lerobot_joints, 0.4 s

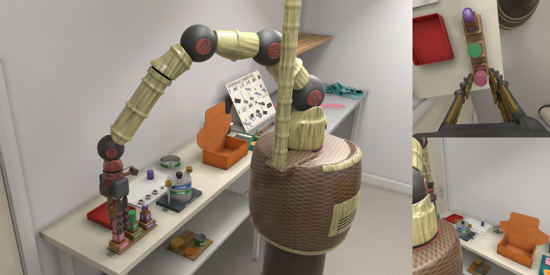R joints -67 43 30 70 0 37 -33, 293 614 103, 0 0 -100, -99 -16 0, 40. Torso joints 373. Base. Camera -751 1131 913, 69 -60 -40, -65 -76 1
{"j1.pos": -66.7, "j2.pos": 43.4, "j3.pos": 30.1, "j4.pos": 69.6, "j5.pos": 0.2, "j6.pos": 36.7, "j7.pos": -32.6, "grip.pos": 30, "t1.pos": 372.9, "forward.pos": 0.0, "left.pos": 0.0, "turn_left.pos": 0.0}

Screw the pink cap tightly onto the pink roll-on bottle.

{"j1.pos": -66.7, "j2.pos": 43.4, "j3.pos": 30.1, "j4.pos": 69.5, "j5.pos": 0.2, "j6.pos": 36.8, "j7.pos": -60.8, "grip.pos": 0, "t1.pos": 372.9, "forward.pos": 0.0, "left.pos": -0.1, "turn_left.pos": 0.0}
